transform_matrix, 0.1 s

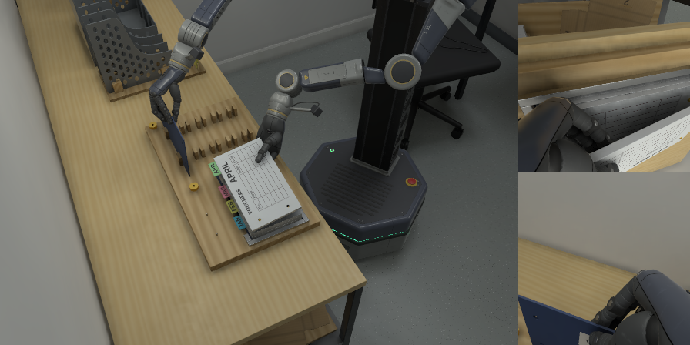R 634 -382 917, 33 34 -88, 84 -54 11, 0, tips 15 37 125, 22 50 125, 5 51 123, -13 50 122, -27 50 109. L 604 -112 857, 100 6 1, -1 1 100, 6, tips 14 -33 125, 21 -55 125, 4 -54 125, -12 -53 120, -27 -53 109. Base. Camera 1349 390 1843, -54 -37 -75, -53 85 -3
right matrix: 0.437 0.835 0.334 0.634 0.769 -0.539 0.343 -0.382 0.467 0.107 -0.878 0.917; gripper: 0.000; thumb: 0.015 0.037 0.125; index: 0.022 0.050 0.125; middle: 0.005 0.051 0.123; ring: -0.013 0.050 0.122; little: -0.027 0.050 0.109
left matrix: -0.063 -0.011 0.998 0.604 0.998 0.008 0.063 -0.112 -0.009 1.000 0.011 0.857; gripper: 0.006; thumb: 0.014 -0.033 0.125; index: 0.021 -0.055 0.125; middle: 0.004 -0.054 0.125; ring: -0.012 -0.053 0.120; little: -0.027 -0.053 0.109
base: 0.000 0.000 0.000

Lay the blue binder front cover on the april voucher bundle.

right matrix: 0.437 0.835 0.335 0.634 0.769 -0.540 0.342 -0.382 0.466 0.108 -0.878 0.917; thumb: 0.018 0.062 0.114; index: 0.020 0.040 0.121; middle: 0.005 0.049 0.123; ring: -0.012 0.047 0.120; little: -0.028 0.049 0.109
left matrix: -0.064 0.100 0.993 0.601 0.998 0.012 0.063 -0.116 -0.005 0.995 -0.101 0.857; gripper: 0.010; thumb: 0.014 -0.031 0.125; index: 0.021 -0.057 0.125; middle: 0.004 -0.056 0.125; ring: -0.012 -0.057 0.120; little: -0.027 -0.056 0.109
